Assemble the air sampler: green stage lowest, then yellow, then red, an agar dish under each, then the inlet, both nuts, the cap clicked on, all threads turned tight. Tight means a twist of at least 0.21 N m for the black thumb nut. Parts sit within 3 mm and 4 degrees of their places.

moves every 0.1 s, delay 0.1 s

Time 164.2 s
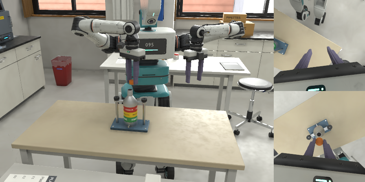C523 R494617555501600500427500568033e428553592 L577627590500600500587500550069e640563631

R496516491
R500512498
hold
hold
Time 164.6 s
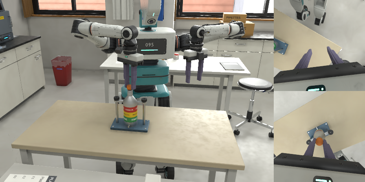C523 R492621551500600500426500568033e428556590 L577627590500600500587500550069e640563631

hold
R499501500
R499503500
R499505500
R500505500
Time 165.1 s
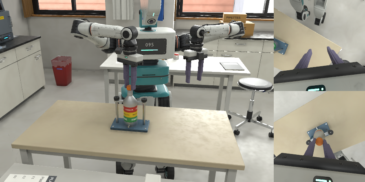C523 R492622551500600500427500568033e428556590 L577627590500600500587500550069e640563631

R500505501
R500506501
R500506500
R500506500
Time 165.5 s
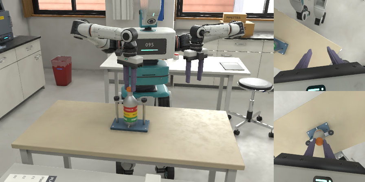C523 R492625551500600500426500568033e427557590 L577627590500600500587500550069e640563631

R500506500
R500506500
R500508500
R500509500501500500500
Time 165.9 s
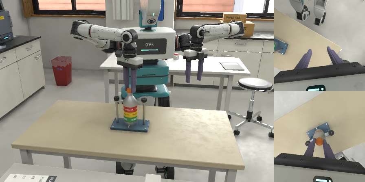C523 R492626551500600499427500568033e427557590 L577627591500600500587500550069e640563631

hold
hold
R500503500
R500499500
R500498500
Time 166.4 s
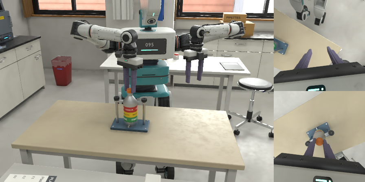C523 R491626551500600500427500568033e427558590 L577627590500600500587500550069e640563631

hold
hold
R500498500500500500515
hold
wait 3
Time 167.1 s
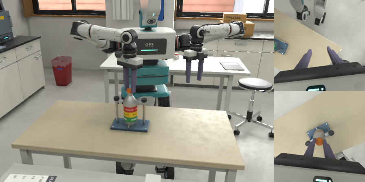C523 R492626551500600500427500568038e427558590 L577627590500600500587500550069e640563631

hold
R500499501
R499487502
R497475504500500500532
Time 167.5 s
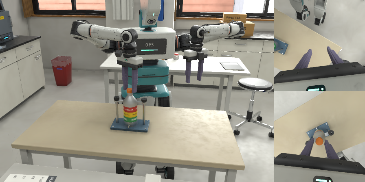C523 R491624551500600500427500568048e427557590 L577627590500600500587500550069e640563631

R489469514
R479471525e478486520
R474480532
R474491532501500500500
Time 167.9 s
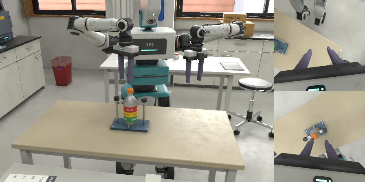C523 R485612559500600499427501568059e422552595 L577627590500600500587500550069e640563631

R479502525
R486507517
R494506508
hold
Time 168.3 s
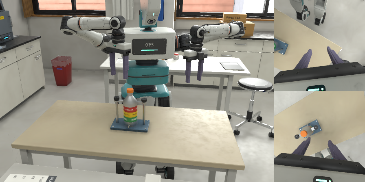C523 R477613568500600500427501568080e411553602 L577627590500600500587500550069e640564631

R500501500
hold
hold
hold
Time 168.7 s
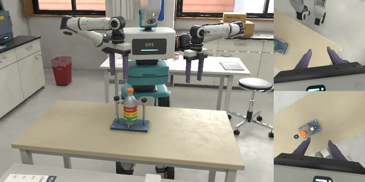C523 R477613568500600500427500568080e411553603 L577627590500600500587500550069e640563631

hold
hold
hold
hold
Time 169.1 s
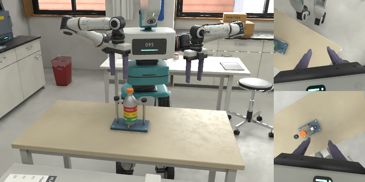C523 R477613568500600500427500568080e411554603 L577627590500600500587500550069e640563631

hold
hold
hold
hold
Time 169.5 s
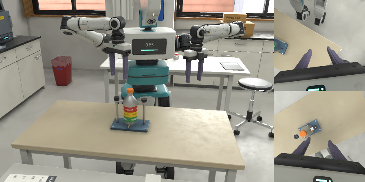C523 R477613568500600500427500568080e411554603 L577627590500600500587500550069e640563631

done
